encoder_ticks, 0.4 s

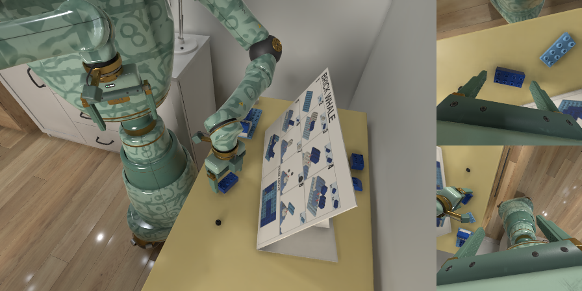R joints 93 5 -96 117 -126 102 -100, 283 35 272, 0 0 -100, 0 -100 0, 110. L joints 21 42 -47 106 73 -104 109, 352 244 36, -1 0 -100, -52 86 0, 92. Torso joints 398. Base. Camera 766 149 646, -66 13 -74, 26 96 -7
3111,2110,953,3377,619,3211,908,110,2287,2521,1512,3250,2879,861,3287,92,398,0,0,2048

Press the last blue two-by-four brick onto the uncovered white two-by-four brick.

3111,2110,953,3377,619,3211,908,110,2275,2510,1511,3215,2844,908,3247,52,398,0,0,2048
